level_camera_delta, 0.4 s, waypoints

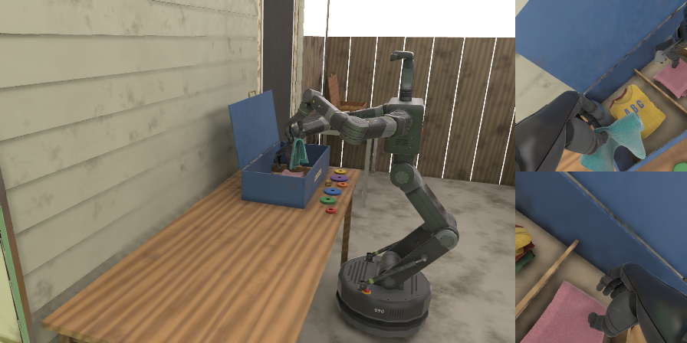R 154 709 2234, 12 99 -4, -93 13 35, 39, tips 15 20 124, 21 74 125, 4 74 125, -13 74 121, -28 76 109. L 191 465 1922, 12 99 -6, 90 -14 -41, 4, tips 11 -39 123, 21 -57 125, 3 -59 125, -12 -53 122, -28 -54 109. Base. Camera 1572, 0 31 95, 100 -1 0

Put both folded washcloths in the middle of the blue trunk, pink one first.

R502491501501500503502t500499500i500500500m500500500r500500500l500500500 L500500500500500500496t505488496i499507497m501505498r499500499l500500500 B500500500
